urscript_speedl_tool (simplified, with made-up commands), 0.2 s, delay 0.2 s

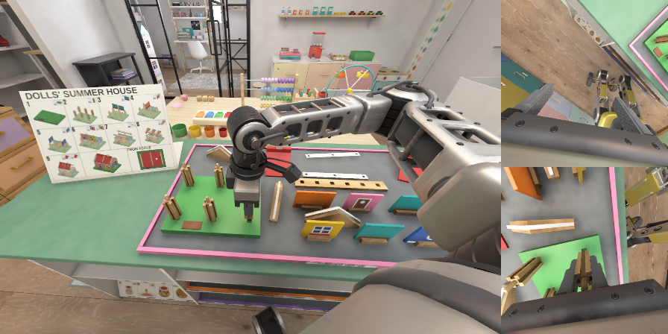R -4 346 243, 0 100 0, -6 0 -100, 21. L -378 121 -37, 0 100 0, 91 0 42, 110. Base. Head -25 42. Camera 439, 0 67 74, 100 0 0

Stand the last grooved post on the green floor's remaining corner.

right: speedl(in_tool([0.000, 0.001, 0.037, 0.00, 0.00, 0.00]), a=5)
right: rq_move(255)
left: speedl(in_tool([0.000, 0.000, 0.000, 0.00, 0.00, 0.00]), a=5)
left: rq_move(0)
set_base([0.000, 0.000, 0.00])
set_head([0.00, 0.00])
